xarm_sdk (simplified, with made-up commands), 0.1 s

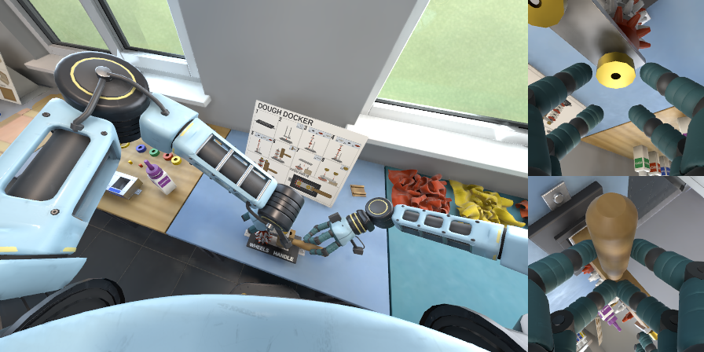R 289 -135 100, -27 78 -57, -74 21 64, 20, tips 18 -20 131, 19 17 131, -19 6 130, -19 -5 131. L 335 27 186, 29 21 -93, -58 81 0, 34, tips 19 25 131, 19 -25 131, -19 -18 129, -19 18 129. Base. Camera 125 3 704, 56 4 -83, 6 -100 0
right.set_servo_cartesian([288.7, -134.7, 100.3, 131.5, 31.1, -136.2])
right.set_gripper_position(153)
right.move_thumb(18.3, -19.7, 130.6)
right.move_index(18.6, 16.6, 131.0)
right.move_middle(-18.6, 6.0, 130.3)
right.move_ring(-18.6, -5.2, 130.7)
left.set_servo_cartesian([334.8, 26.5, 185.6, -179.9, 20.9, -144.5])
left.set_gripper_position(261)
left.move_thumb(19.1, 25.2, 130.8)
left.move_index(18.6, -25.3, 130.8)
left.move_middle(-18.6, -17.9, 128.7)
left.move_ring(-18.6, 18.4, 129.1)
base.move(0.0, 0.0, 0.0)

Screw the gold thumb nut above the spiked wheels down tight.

right.set_servo_cartesian([288.6, -135.2, 100.0, 131.6, 31.1, -136.2])
right.set_gripper_position(38)
right.move_thumb(18.4, -11.2, 128.6)
right.move_index(18.6, 3.2, 126.1)
right.move_middle(-18.6, -5.9, 124.6)
right.move_ring(-18.6, 6.4, 124.8)
left.set_servo_cartesian([326.8, 32.3, 187.2, -179.9, 21.0, -109.0])
left.set_gripper_position(269)
left.move_thumb(19.1, 25.7, 130.6)
left.move_index(18.6, -26.6, 130.4)
left.move_middle(-18.6, -24.2, 130.8)
left.move_ring(-18.6, 24.7, 131.2)
